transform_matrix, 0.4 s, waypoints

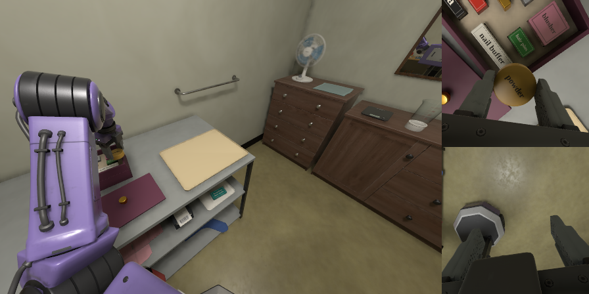R 487 -470 303, 0 0 -100, 0 -100 0, 94. L 390 668 153, -5 20 -98, 97 23 0, 56. Base. Camera 128 34 596, 70 31 -65, 40 -92 0
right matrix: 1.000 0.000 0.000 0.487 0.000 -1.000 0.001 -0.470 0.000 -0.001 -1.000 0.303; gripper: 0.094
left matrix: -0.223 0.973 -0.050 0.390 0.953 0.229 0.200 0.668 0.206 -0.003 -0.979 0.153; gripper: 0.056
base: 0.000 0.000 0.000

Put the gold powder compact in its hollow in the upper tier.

right matrix: 1.000 0.000 0.000 0.487 0.000 -1.000 0.000 -0.470 0.000 0.000 -1.000 0.303
left matrix: -0.247 0.968 -0.051 0.296 0.946 0.252 0.205 0.808 0.211 0.002 -0.977 0.158; gripper: 0.051
